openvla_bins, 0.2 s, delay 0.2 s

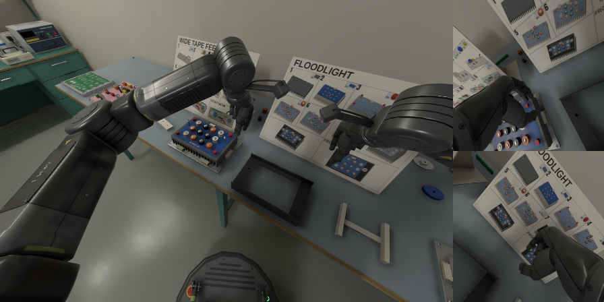R 297 5 420, 3 65 76, 38 -71 59, 21, tips 15 22 124, 15 71 126, 6 44 74, -10 40 66, -21 39 60. L 46 -71 493, -13 76 64, -42 54 -73, 27, tips 15 -26 124, 23 -68 125, 6 -68 125, -10 -40 66, -21 -39 60. Base. Head 4 42. Camera 455, -1 -64 -77

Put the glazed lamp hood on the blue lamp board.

158 142 113 127 137 140 55 128 128 128 128 128 128 128 128 128 128 128 128 128 128 128 158 149 120 125 133 133 71 128 128 128 128 128 128 128 128 128 128 128 128 128 128 128 128 128 128 128 128
